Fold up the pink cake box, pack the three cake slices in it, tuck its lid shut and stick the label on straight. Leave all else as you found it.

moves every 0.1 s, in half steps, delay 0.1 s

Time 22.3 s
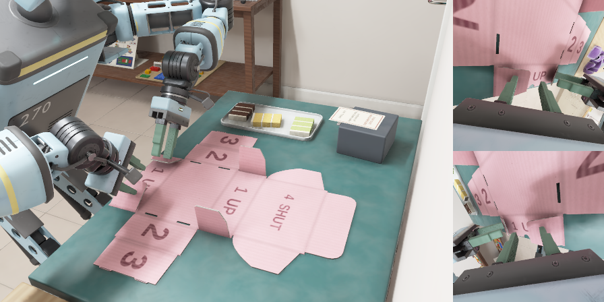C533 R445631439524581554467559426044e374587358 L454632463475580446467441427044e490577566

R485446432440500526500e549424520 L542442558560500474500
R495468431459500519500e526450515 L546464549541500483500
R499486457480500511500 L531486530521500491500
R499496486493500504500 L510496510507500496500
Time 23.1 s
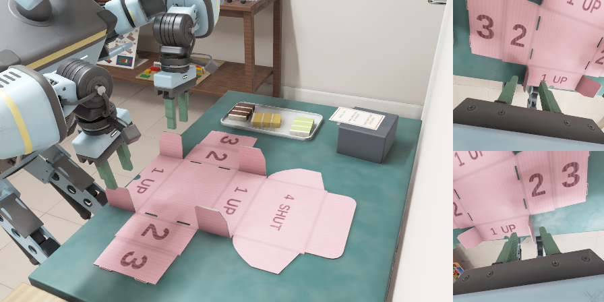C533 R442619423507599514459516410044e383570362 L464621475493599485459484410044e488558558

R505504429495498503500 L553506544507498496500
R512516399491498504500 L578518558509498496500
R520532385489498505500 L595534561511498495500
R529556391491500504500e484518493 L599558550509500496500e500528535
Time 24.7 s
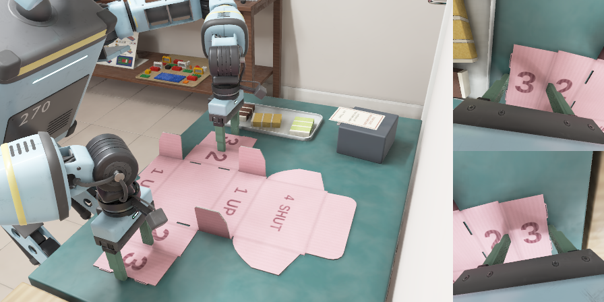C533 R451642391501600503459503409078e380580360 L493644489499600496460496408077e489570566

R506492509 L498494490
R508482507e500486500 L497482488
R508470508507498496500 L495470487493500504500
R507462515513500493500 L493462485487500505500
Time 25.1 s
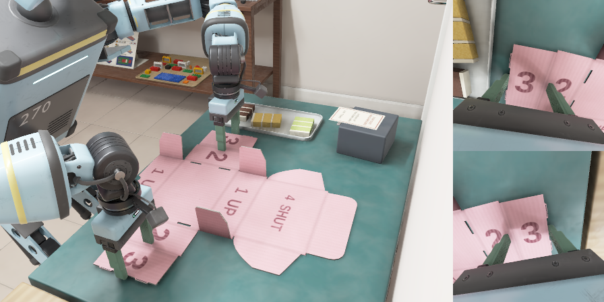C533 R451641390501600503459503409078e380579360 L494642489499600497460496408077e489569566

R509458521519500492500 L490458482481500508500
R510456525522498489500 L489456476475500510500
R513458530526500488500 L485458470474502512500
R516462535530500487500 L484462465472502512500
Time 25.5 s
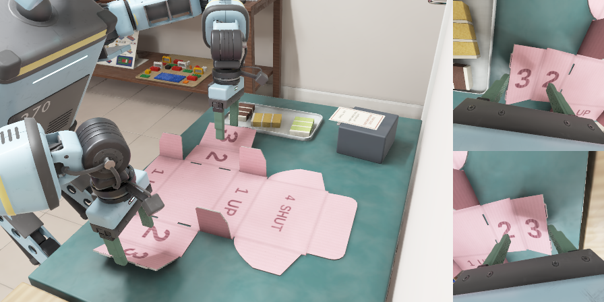C533 R452632392506599513460514409078e377577359 L493633487494599486461485409078e488568571

R517470541528498488500 L480468457472500512500
R520478543525498490500 L480478455474500512500
R515490531517500494500 L485492469483502508500e500502502
R508502517509500496500
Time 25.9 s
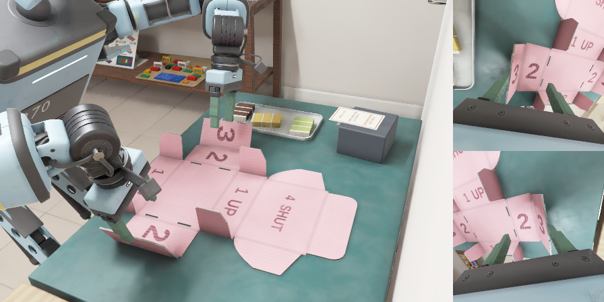C533 R455623399513595529462532413077e376578358 L490625480488595470462467413077e488569573

R504508507 L496510493495500503500
hold
hold
R496500493 L502500508
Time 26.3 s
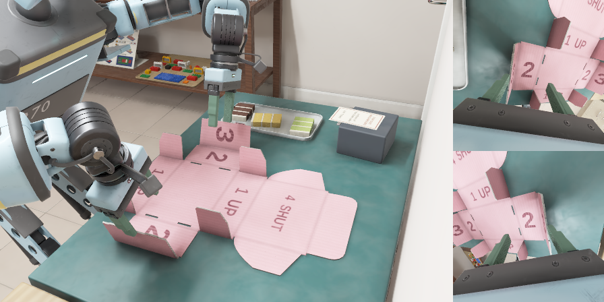C533 R456622400515594531462534414076e376578358 L489624479487594468463465414076e488568573

R490492475 L510494525
R482502455506500499500e465498491 L518504543495500503500
R473524444505500497500 L523524556495500503500
R477550454507500496500 L521550549493500504500
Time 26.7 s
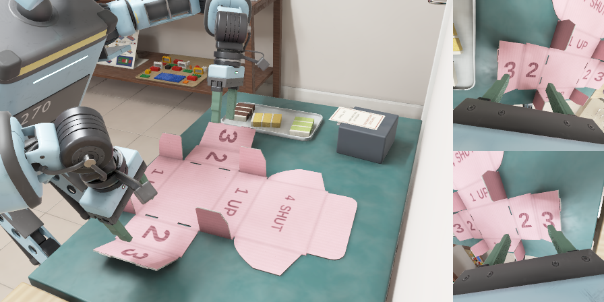C533 R454622395515593533462536415076e371578357 L492624484485593466463463415076e486570579

R489564476508500498500 L512564526492500502500
R506550511 L495550489496500501500
R520528543498500500500 L482528457502500500500e518500459
R525522558485500505500e556496512 L477522442515500493500
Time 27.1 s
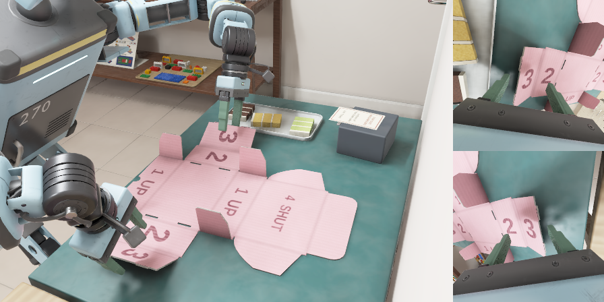C533 R451633390516591538463541417076e367583356 L494635490484591462464459417076e484576585

R526528560472500512500e576486520 L477526442528500488500
R524532552461498517500e588482528 L479532449539500483500
R515536540457498520500e592484535 L486534462545498480500
R513520532468500513500 L489520468531498485500
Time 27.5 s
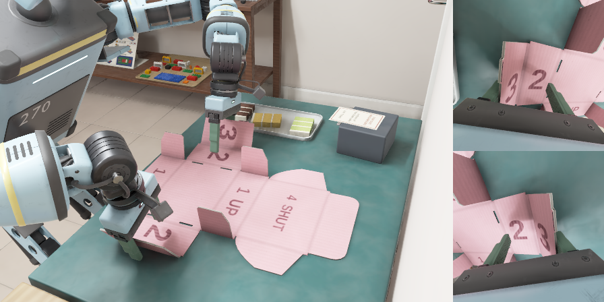C533 R457640402508598519461521410076e382581360 L488641478491598480461478411076e490571564

R512510528485500505500 L487510470515500493500
R508506519 L492506481
R505504511500500500500
hold
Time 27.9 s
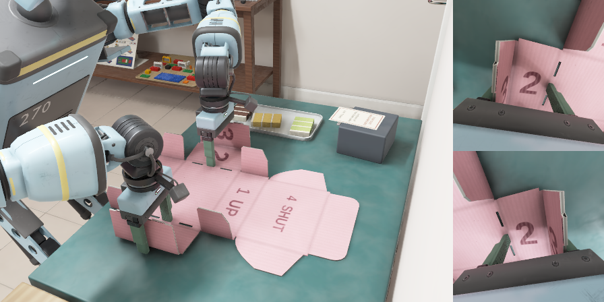C533 R458642406501600503460503409078e392579365 L487643473499600497460497408077e491569550

hold
R505488511506498499500 L493490487
R505472513507498496500 L493474485495502503500
R508460517509500496500 L492460481491502504500
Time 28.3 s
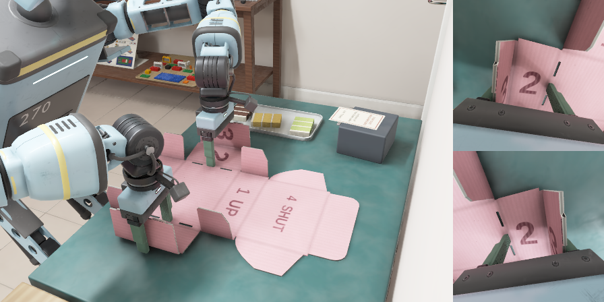C533 R459641406501600503460503409078e393579365 L487643473499600497461497408078e491569550

R509456523511500495500 L489456478487500505500
R512458528513500495500 L486456472485500505500
R515462531515500493500 L484460467485502507500
R517466539517500492500 L481466459485502507500
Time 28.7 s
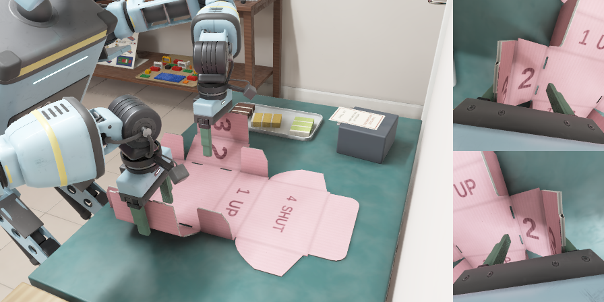C533 R460632410504600508460509409077e392576365 L485634470497600491461490409077e490566551

R521468549515500493500e512490508 L479470451485500505500
R524478554515500493500e521490514 L476478446483500508500
R521488549515498495500e517500511 L479488451485500507500
R504494507507500496500e495504497 L497496495493500504500
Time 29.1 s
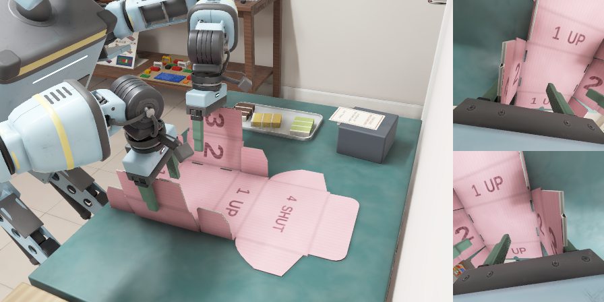C533 R464625419508598518460520410077e396574367 L481626460492598481461480410077e490565547

R485496460498500500500 L516496537502500500500
R474480438493500504500 L526480560507500496500
R472458439491500504500 L526458562509500496500e494472546
R479432453489500505500 L519432549511500495500e488454531
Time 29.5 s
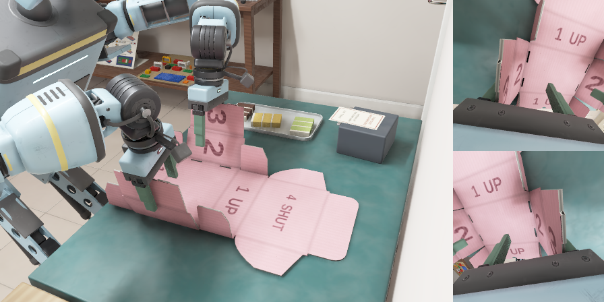C533 R463624416508598518461520410076e392573365 L482625463492598482461480410076e490564552

R487416468489500505500 L511416532511500495500
R495440485493500504500 L505440515507500496500
L501480504
R500500500
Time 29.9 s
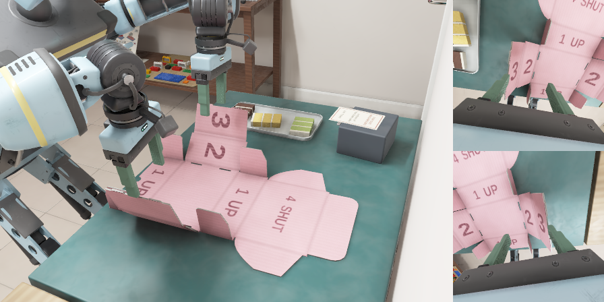C533 R459608407505599510460511409076e389566365 L486610473496599489460488409076e488555556

hold
R502500502500498500508 L498500498500504500480
R512500508498486498500 L487498497503518497500
R523500513494470499500e529488518 L472498492505536497500
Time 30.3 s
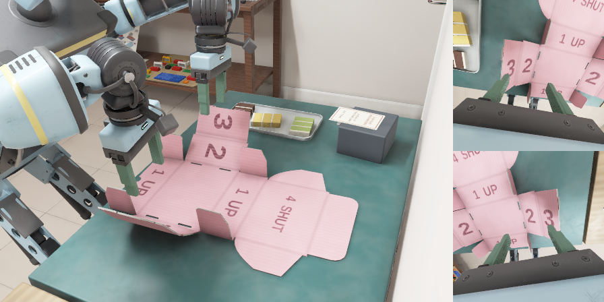C533 R459608407504599510460511409079e390566365 L486610473496599490459489409068e488555556

R540498522492450500500 L452496486509558494500
R552496530490434500500 L436496481512574491500e496488452
R556500531490428500500 L429506467510580490500e492486436
R556508529490426500500 L423516449507578492500
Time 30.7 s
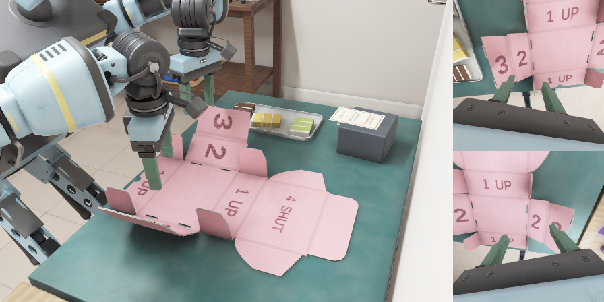C533 R465607411502600506488507401084e400564372 L478609470497600496431495427056e487554548

R550526522494426499500 L418526434505574495500
R544542515498426498500 L418534424503572495500
R541554509500426498500e530526524 L416538418501572496500e474516399
R539560510500426498500e528526525 L417540420501572496500e466516401
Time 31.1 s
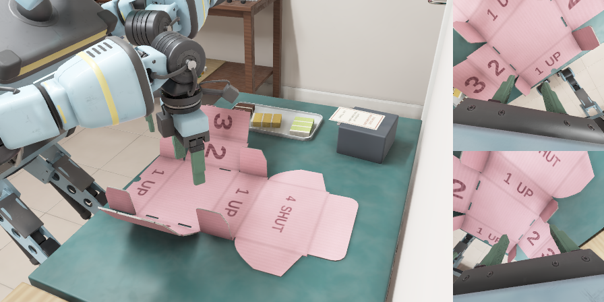C533 R478612417499600501549501413084e411567380 L458614456503600500401503485056e484555528

R537562508500428498500 L423544429501566496500e464522410
R534564507500436498500 L433552439500556498500e467532423
R524572505500456498500 L459572462500534498500e481542449
R513574503500476498500e506520507 L484588483500514498500e494546473
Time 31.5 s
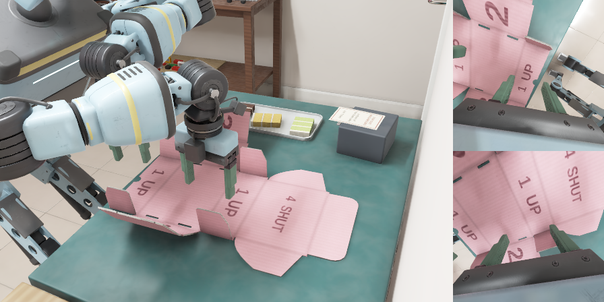C533 R486626418500600500587500450084e417574386 L441624441505600499406505534056e476560508

R505562503500490500500e503532503 L499582496500504500500e502542489
R500546500 L500566502500500502500e503534495
R500532500 L500542500
R500518498 L504522499498500502500
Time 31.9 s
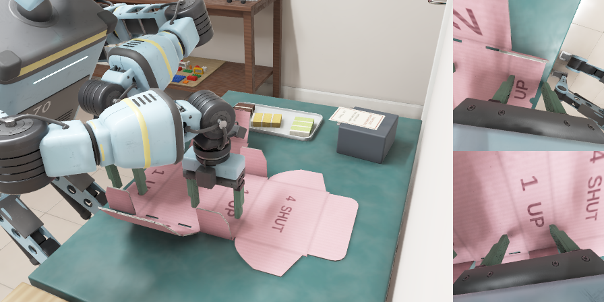C533 R488640419499600500592501460084e418581387 L439641438505600499409505540056e475569504

R500520500 L517508494498500500500
R500528500500500500500 L528506490
R500530500 L528506490499498496500
hold
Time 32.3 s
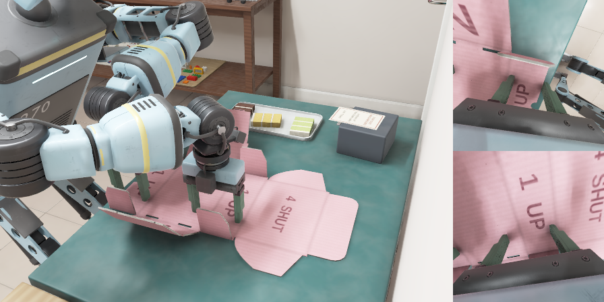C533 R488642419501600500592499460084e418583387 L440643438503600498409503541058e476572504

hold
L516496499499500494500
R498530500 L513484503
L515468503495500489500
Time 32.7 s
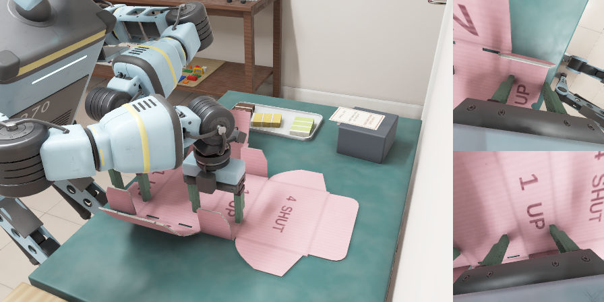C533 R488642419501600500592499460084e418583387 L440643438503600499409503541057e476572504

L518460498495500485500
L517454494492500481500
L521454491491500477500
L526456488490500475500e488452501
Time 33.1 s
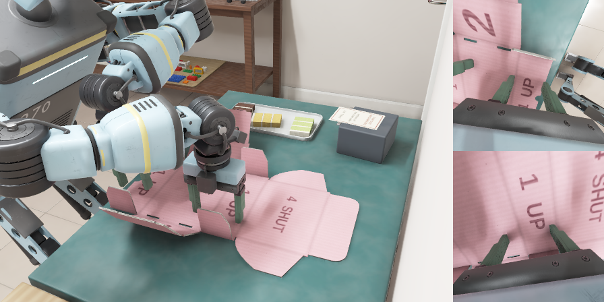C533 R488642419501600500591499460084e418583387 L443635438513599494410514540056e476565505

L531462485491500479500
L535470484492500483500
L534476486495500487500
L511476495496500493500
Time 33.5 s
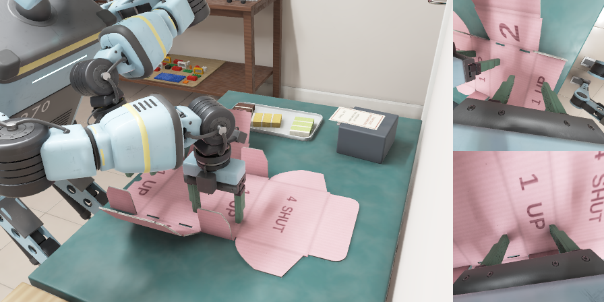C533 R488642419501600500591499460084e418583387 L449626435528595487413531539056e474557506

L481478506
L457504518
L444536525e487506480
L453568521502500500500e488520474
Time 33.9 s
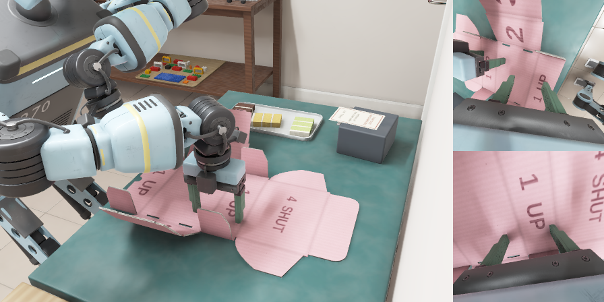C533 R488642419501600500591499460084e418583387 L446623436531594485414535538056e473555505

L476580511498502500500e495534479
L511554495487506507500
L541514483475510516500
L554482478468514530500
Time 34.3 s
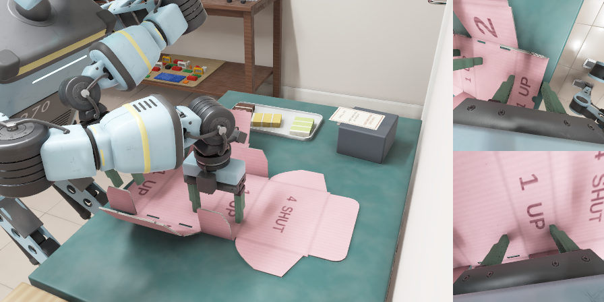C533 R488642419501600500591499460084e418583387 L440636439530594481414535538056e473560503

L550466477467516538500
L535472484479510525500
hold
hold
